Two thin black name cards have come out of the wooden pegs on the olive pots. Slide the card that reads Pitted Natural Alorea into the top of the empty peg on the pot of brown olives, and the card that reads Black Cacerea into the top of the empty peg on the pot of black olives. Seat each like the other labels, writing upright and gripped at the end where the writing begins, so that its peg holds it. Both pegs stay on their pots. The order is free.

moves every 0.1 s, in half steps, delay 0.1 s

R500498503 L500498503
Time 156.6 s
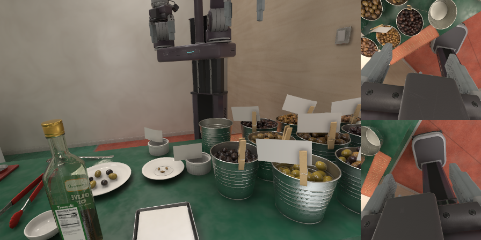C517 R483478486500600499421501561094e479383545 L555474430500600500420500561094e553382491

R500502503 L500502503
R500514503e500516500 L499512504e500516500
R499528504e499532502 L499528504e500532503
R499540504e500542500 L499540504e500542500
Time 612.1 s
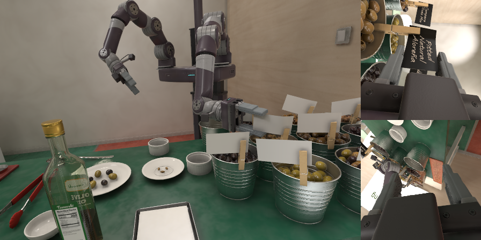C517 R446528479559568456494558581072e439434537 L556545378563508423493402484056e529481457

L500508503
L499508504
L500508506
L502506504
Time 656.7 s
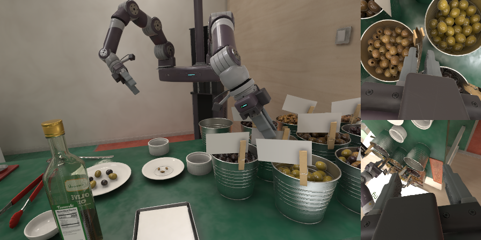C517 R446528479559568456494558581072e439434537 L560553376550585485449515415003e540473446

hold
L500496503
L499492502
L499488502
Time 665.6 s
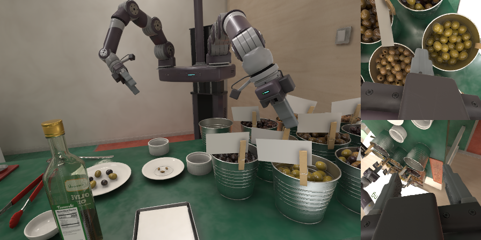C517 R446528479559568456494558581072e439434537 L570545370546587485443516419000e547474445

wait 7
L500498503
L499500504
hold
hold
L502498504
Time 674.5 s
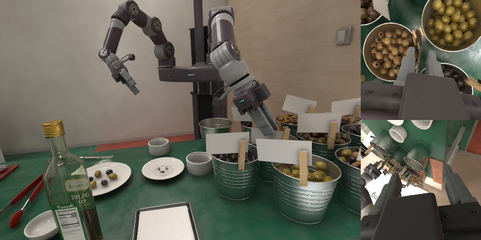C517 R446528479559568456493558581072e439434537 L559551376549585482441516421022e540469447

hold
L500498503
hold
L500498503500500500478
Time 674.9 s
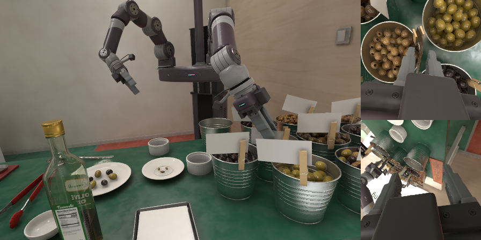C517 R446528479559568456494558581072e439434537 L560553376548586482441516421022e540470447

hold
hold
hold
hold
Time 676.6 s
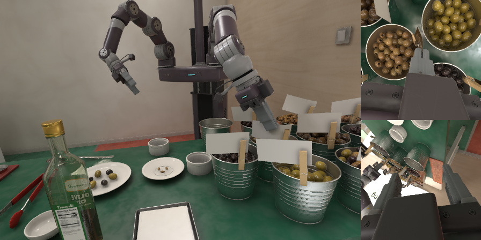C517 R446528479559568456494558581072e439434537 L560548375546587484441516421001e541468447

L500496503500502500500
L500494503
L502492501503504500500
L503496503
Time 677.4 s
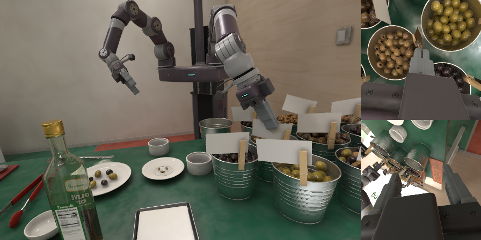C517 R446528479559568456494558581072e439434537 L560547375545588484439518423001e541467447

hold
hold
hold
hold
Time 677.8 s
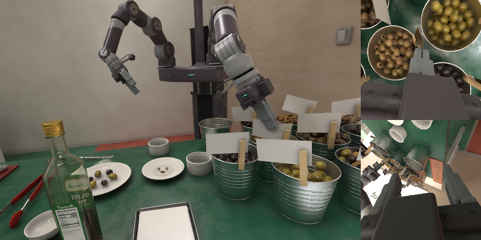C517 R446528479559568456493558581072e439434537 L560547375546588484439518423001e541467447

hold
hold
hold
hold
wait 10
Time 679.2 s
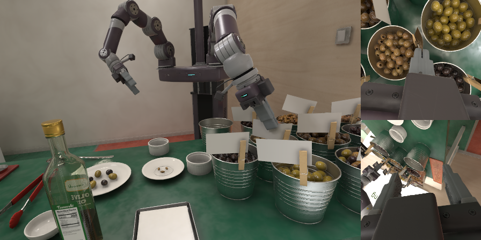C517 R446528479559568456493558581072e439434537 L560547375546588484439518423001e541467447

hold
hold
hold
hold
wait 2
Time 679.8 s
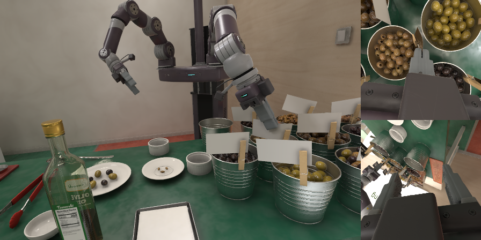C517 R446528479559568456493558581072e439434537 L560547375546588484439518423001e541467447

hold
hold
hold
hold
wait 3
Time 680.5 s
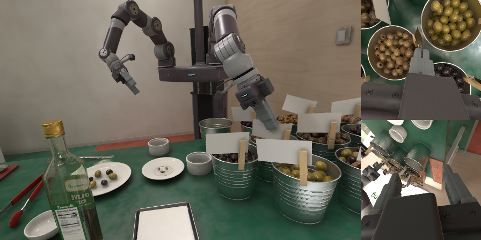C517 R446528479559568456493558581072e439434537 L560547375546588484439518423001e541467447

hold
hold
hold
hold
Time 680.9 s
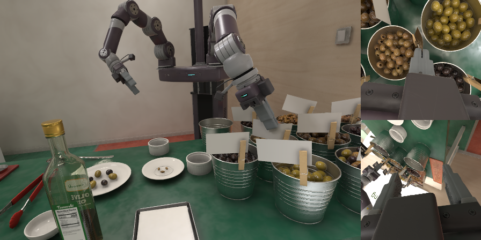C517 R446528479559568456493558581072e439434537 L560547375546588484439518423001e541467447

hold
hold
hold
hold
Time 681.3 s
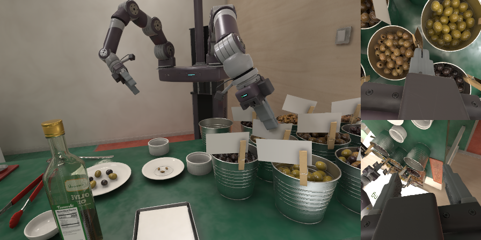C517 R446528479559568456494558581072e439434537 L560547375546588484439518423001e541467447

hold
hold
hold
hold
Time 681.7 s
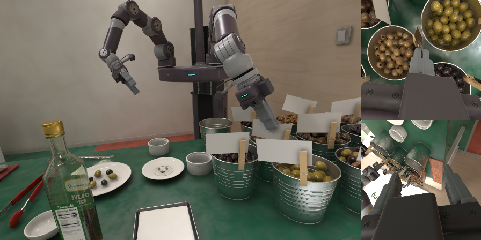C517 R446528479559568456493558581072e439434537 L560547375546588484439518423001e541467447

hold
hold
hold
hold
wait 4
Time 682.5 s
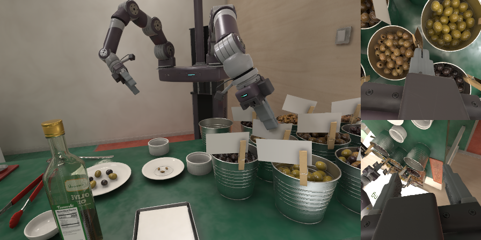C517 R446528479559568456493558581072e439434537 L560547375546588484439518423001e541467447

hold
hold
hold
hold
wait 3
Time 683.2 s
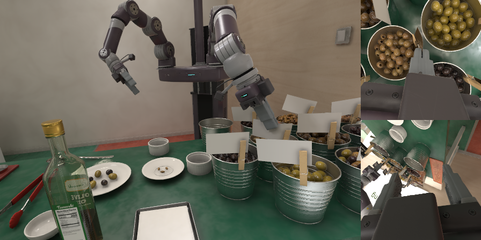C517 R446528479559568456493558581072e439434537 L560547375546588484439518423001e541467447

hold
hold
hold
hold
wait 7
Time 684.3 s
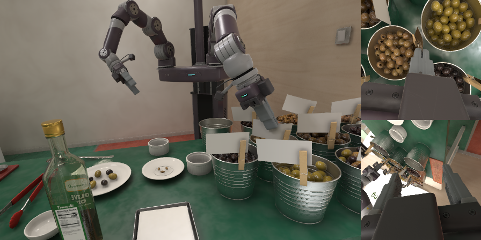C517 R446528479559568456493558581072e439434537 L560547375546588484439518423001e541467447

hold
L500496503
L500494503
L500492503
L500492503
L500494503
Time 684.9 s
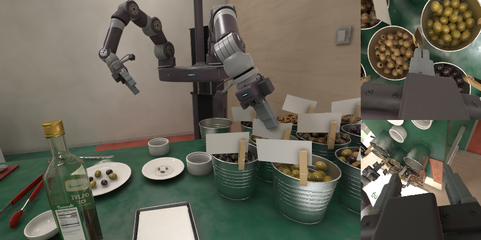C517 R446528479559568456494558581072e439434537 L560546375546588484439518423001e541467447

L500494503
hold
hold
hold
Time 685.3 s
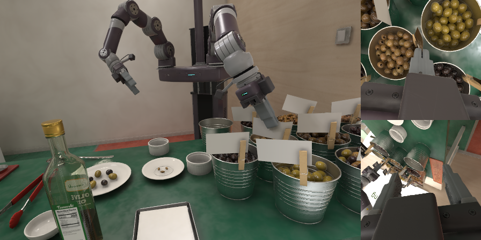C517 R446528479559568456494558581072e439434537 L560546375546588484439518423001e541467447

hold
hold
L500498503
L500500503
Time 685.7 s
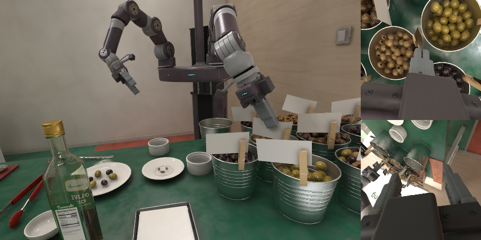C517 R446528479559568456494558581072e439434537 L560546375546588484439518423001e541467447

hold
hold
hold
hold
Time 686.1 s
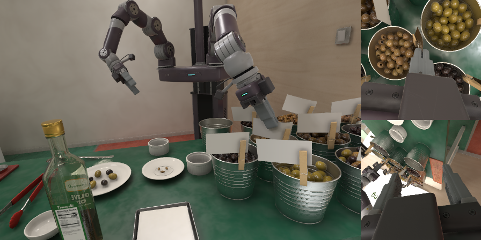C517 R446528479559568456494558581072e439434537 L560546374546588484439518423001e541467447

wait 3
L500498506
hold
L500498503
hold
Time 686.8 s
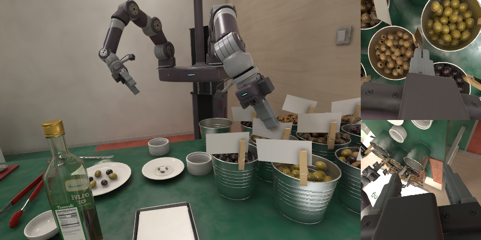C517 R446528479559568456494558581072e439434537 L560546375546587484439518423001e541467447

hold
hold
hold
hold
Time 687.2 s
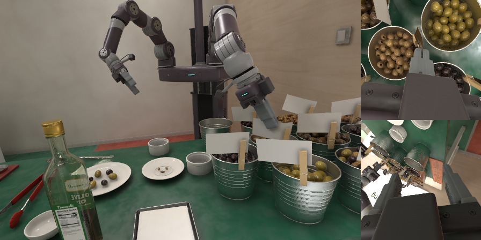C517 R446528479559568456494558581072e439434537 L560546375546588484439518423001e541467447

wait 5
L502500504
hold
hold
hold
L500500503
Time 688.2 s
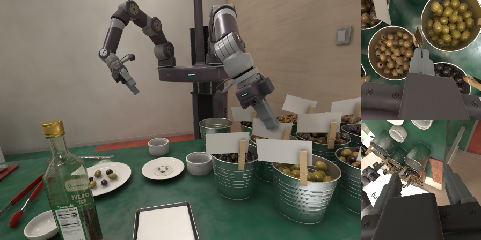C517 R446528479559568456494558581072e439434537 L560546375546587484439518423001e541467447

hold
hold
hold
hold
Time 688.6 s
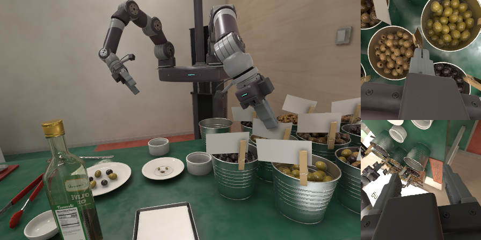C517 R446528479559568456494558581072e439434537 L560546375546587484439518423001e541467447

L502498504
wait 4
L500498503
hold
hold
hold
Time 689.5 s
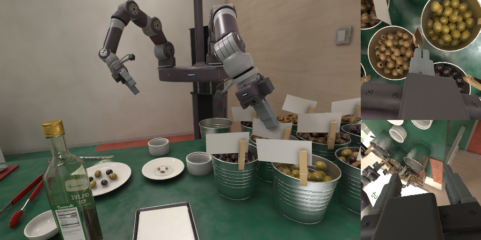C517 R446528479559568456494558581072e439434537 L560546375546588484439518423001e541467447

hold
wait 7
L500496503
hold
hold
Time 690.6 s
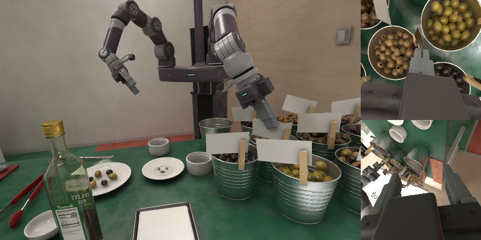C517 R446528479559568456494558581072e439434537 L560546375546588484439518423001e541467447

hold
hold
hold
hold
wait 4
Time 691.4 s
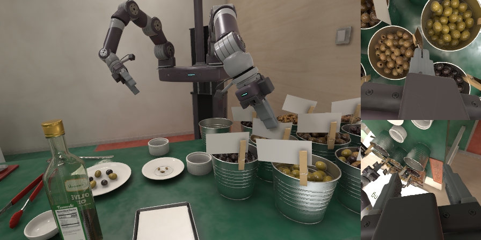C517 R446528479559568456494558581072e439434537 L560546375545588484439518423001e541467447

hold
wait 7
L502496504500500500521
hold
hold
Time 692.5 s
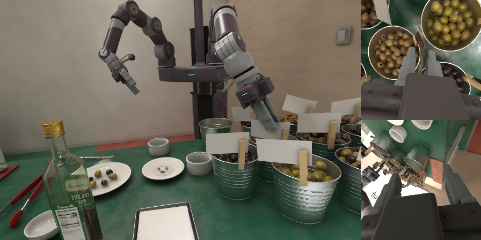C517 R446528479559568456494558581072e439434537 L560546375545588484439518423022e541467447

hold
L499498502
hold
hold
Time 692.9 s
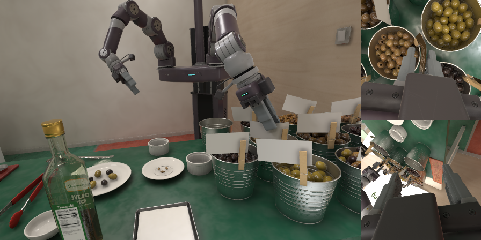C517 R446528479559568456494558581072e439434537 L560546375545588484439518423022e541467447

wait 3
L498482499
L497466492
L497458492
L500460494
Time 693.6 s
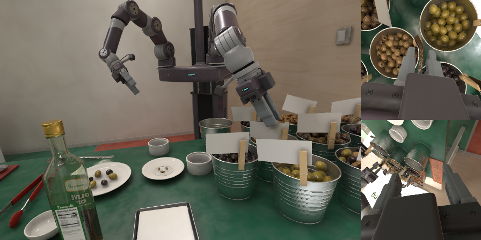C517 R446528479559568456494558581072e439434537 L560542373545588484439518423022e541467447

L508474494
L518490489
L527500484
L533504478498500499478
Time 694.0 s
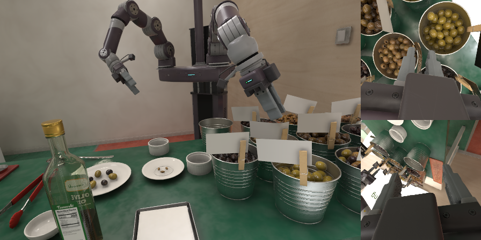C517 R446528479559568456494558581072e439434537 L562538371545588484439518423022e542467446

L524508484
L515508495
L507504501
hold
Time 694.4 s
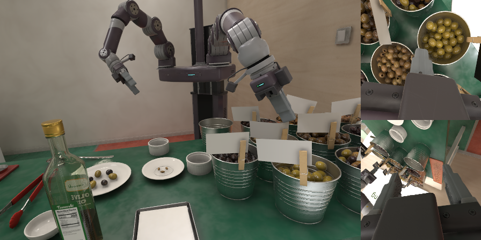C517 R446528479559568456493558581072e439434537 L567540367546587484439518423000e545475444

hold
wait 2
L497498503
hold
hold
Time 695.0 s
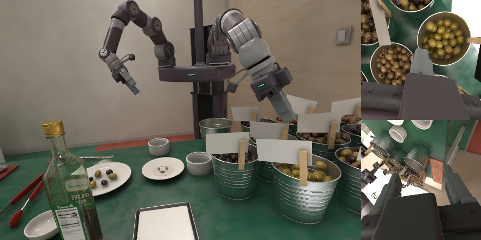C517 R446528479559568456494558581072e439434537 L567540367546587484439518423000e545475444

hold
L500498503
hold
hold
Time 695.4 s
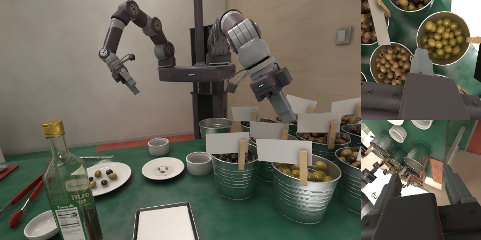C517 R446528479559568456494558581072e439434537 L567540367546587483439518423000e545476444

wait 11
R500500503
L499498504
hold
hold
hold
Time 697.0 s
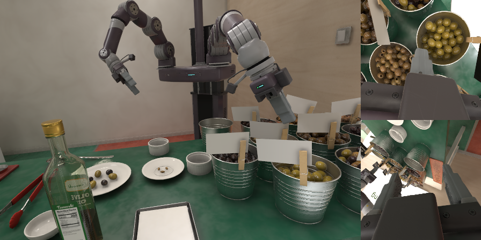C517 R446528479559568456494558581072e439434537 L567541367546587484439518423000e545476444

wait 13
L500498506
hold
hold
hold
hold
hold
hold
hold
hold
hold
hold
hold
L500498506
hold
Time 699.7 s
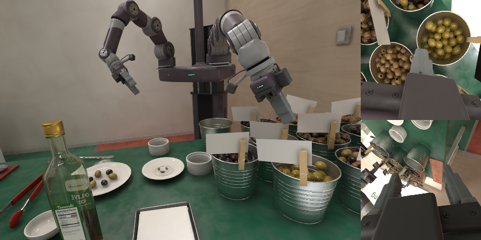C517 R446528479559568456494558581072e439434537 L567541367546587484439518423000e545476444

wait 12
L499498504
hold
hold
hold
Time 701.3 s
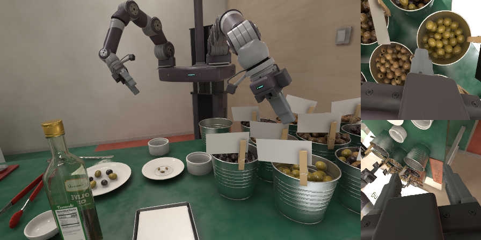C517 R446528479559568456494558581072e439434537 L567541367546587484439518423000e545475444

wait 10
L500498503
hold
hold
L500498506
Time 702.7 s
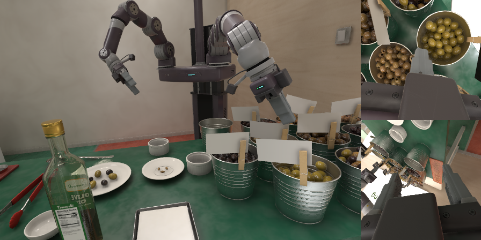C517 R446528479559568456494558581072e439434537 L567541367546587484439518423000e545476444

hold
hold
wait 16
L499500504
hold
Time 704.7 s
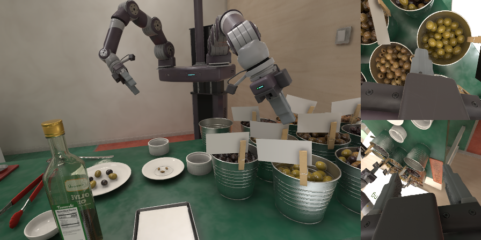C517 R446528479559568456494558581072e439434537 L567541367546587483439518423000e545475444

hold
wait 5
L502496504
hold
hold
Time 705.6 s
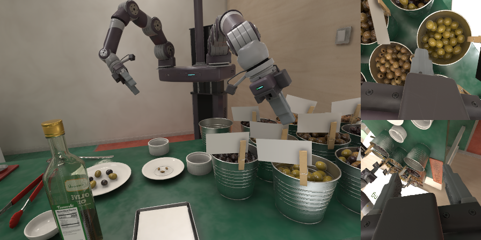C517 R446528479559568456494558581072e439434537 L567541368546587484439518423000e545475444

hold
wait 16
L500496503
hold
hold
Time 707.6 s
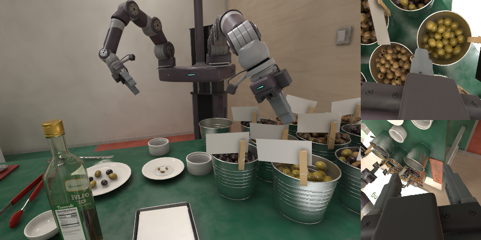C517 R446528479559568456494558581072e439434537 L567541367546587484439518423000e545475444

hold
hold
hold
L484500518497498500522
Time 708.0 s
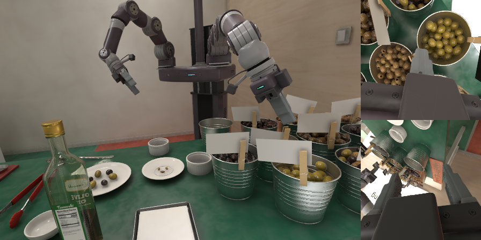C517 R446528479559568456494558581072e439434537 L567541367546587484439518423000e545476444

L468504533492494501500
L462510541489494501500
L463518539492494501500
L478532528
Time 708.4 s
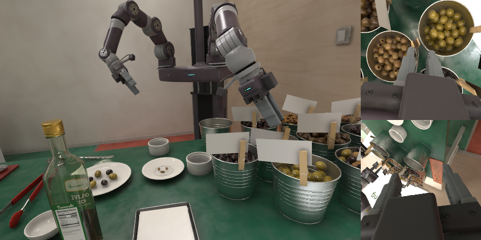C517 R446528479559568456494558581072e439434537 L560544373546586480441513420022e542466447

L494542516
L502538507500500500500
L503526505
L502510504
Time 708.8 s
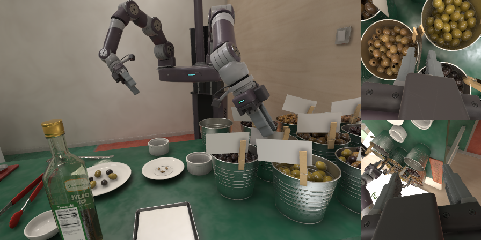C517 R446528479559568456493558581072e439434537 L559552376547586480442513419022e540467447

hold
hold
hold
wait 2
L499498504500500500478
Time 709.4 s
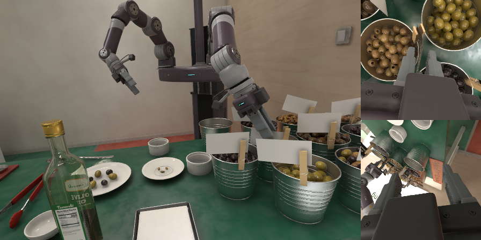C517 R446528479559568456494558581072e439434537 L559553376547586480442512419022e540468447

hold
hold
hold
L502496504
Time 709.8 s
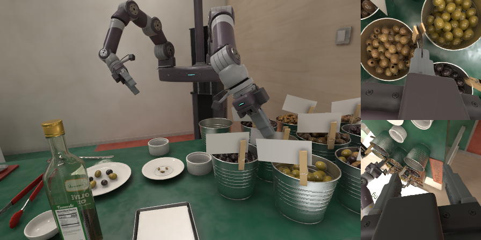C517 R446528479559568456494558581072e439434537 L559553376547586480442512419000e540468447

L502492504500502500500
L503488503502502501500
L503486503503502500500
L503486503503504500500
